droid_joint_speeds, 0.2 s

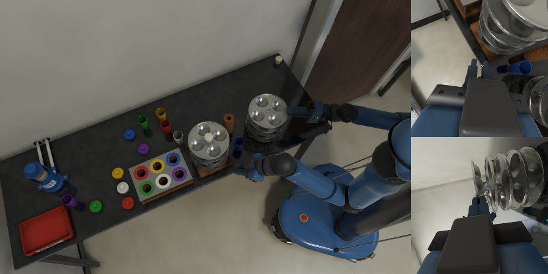R joints -41 -16 121 3 -17 87, 437 97 157, 75 66 -4, -3 -3 -100, 5. L joints 29 -11 136 0 -85 3, 425 404 99, 57 31 -76, 51 -86 4, 14. Torso joints 678. Base. Camera 212 750 1234, 32 -28 -90, -70 -71 -3

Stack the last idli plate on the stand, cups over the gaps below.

[-0.02, 0.07, 0.22, -0.11, -0.66, 0.12, 1.00, 0.00, 0.00, 0.00, 0.00, 0.00, 0.00, 0.85, 0.000, 0.000, 0.000, 0.00]
